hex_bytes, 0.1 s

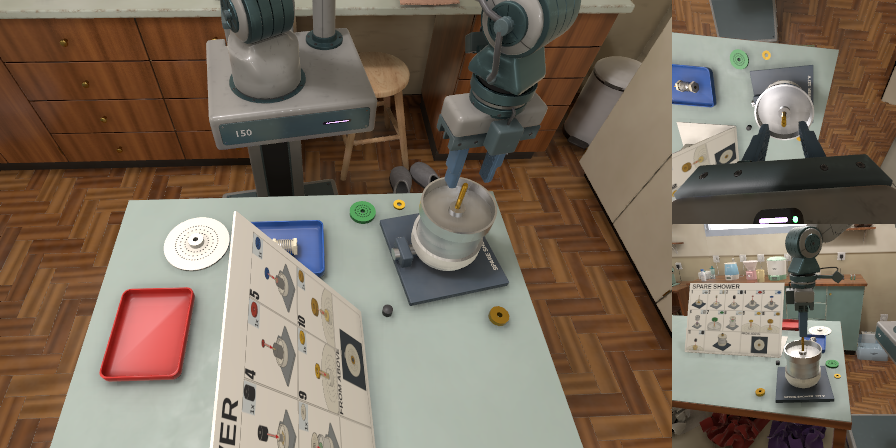R 189 429 414, 0 100 -1, 97 0 22, 41. Base. Camera 627, 1 80 61, 100 -1 0

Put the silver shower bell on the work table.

7FD80286F800800800A03800800800
